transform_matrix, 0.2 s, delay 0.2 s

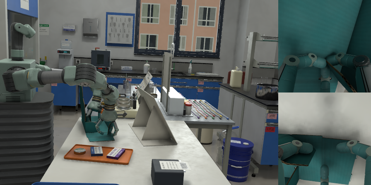R 516 -152 871, 0 11 -99, -46 -88 -10, 51, tips 0 -34 134, 29 17 135, -29 17 134. L 437 113 853, -26 -31 -92, -58 -70 40, 0, tips 0 12 134, 6 -2 130, -6 -2 130. Base. Camera 278 -1675 1389, 25 95 -17, 97 -25 5
right matrix: 0.886 -0.463 -0.004 0.516 -0.460 -0.881 0.111 -0.152 -0.055 -0.096 -0.994 0.871; gripper: 0.051; thumb: 0.000 -0.034 0.134; index: 0.029 0.017 0.135; middle: -0.029 0.017 0.134
left matrix: 0.770 -0.584 -0.258 0.437 -0.638 -0.705 -0.310 0.113 -0.001 0.403 -0.915 0.853; gripper: 0.000; thumb: 0.000 0.012 0.134; index: 0.006 -0.002 0.130; middle: -0.006 -0.002 0.130
base: 0.000 0.000 0.000

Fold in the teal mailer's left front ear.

right matrix: 1.000 -0.010 -0.003 0.511 -0.009 -0.984 0.178 -0.128 -0.004 -0.178 -0.984 0.881; thumb: 0.000 -0.034 0.135; index: 0.030 0.017 0.135; middle: -0.029 0.017 0.135
left matrix: 0.768 -0.577 -0.279 0.432 -0.641 -0.699 -0.318 0.111 -0.011 0.423 -0.906 0.838; gripper: 0.006; thumb: 0.000 -0.005 0.120; index: -0.012 0.007 0.114; middle: 0.012 0.007 0.114
